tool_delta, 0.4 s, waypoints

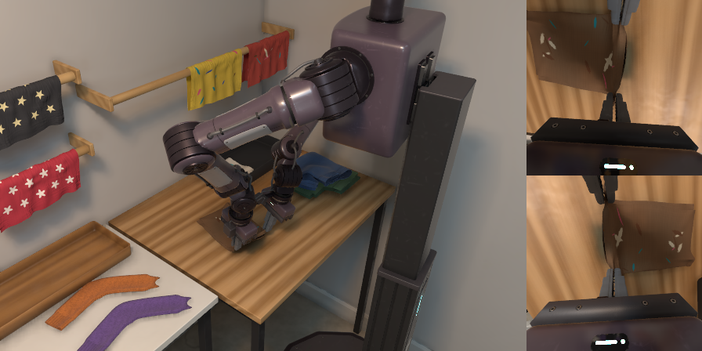R 40 975 1212, -25 97 7, -64 -22 73, 2. L -54 977 1127, -9 97 21, 64 22 -73, 5. Base. Camera 1822, 1 54 84, 100 -3 0

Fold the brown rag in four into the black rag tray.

R500500500500500500498 L500500501500500500502 B500500500
